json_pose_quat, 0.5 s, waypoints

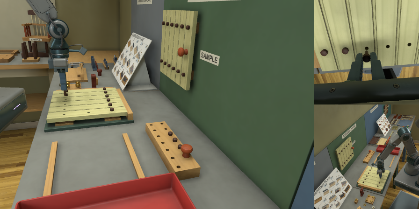R 308 247 911, 0 -1 -100, 22 -98 1, 13. Base. Camera 581 -662 1212, 11 92 -38, 99 -10 5
{"arm": {"position": [0.308, 0.247, 0.911], "rotation": [0.004, 0.994, 0.108, 0.002], "gripper": 0.013}, "base": [0.000, 0.000, 0.000]}

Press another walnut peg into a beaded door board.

{"arm": {"position": [0.309, 0.247, 0.895], "rotation": [0.004, 0.994, 0.109, 0.001], "gripper": 0.000}}
